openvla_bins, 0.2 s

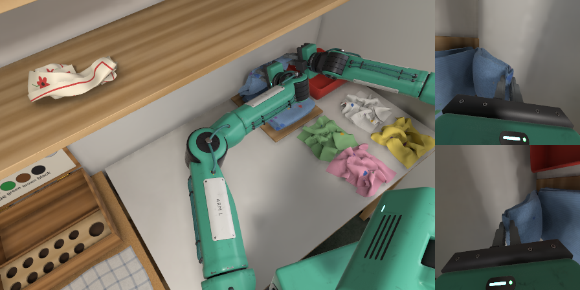R 262 -325 1126, -57 -32 75, 27 79 54, 10. L 153 -258 1088, -43 -40 81, -29 -79 -55, 10. Base. Camera 938, -7 -58 -81

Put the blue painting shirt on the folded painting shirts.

136 141 131 123 131 126 12 136 142 131 123 132 126 13 128 128 128
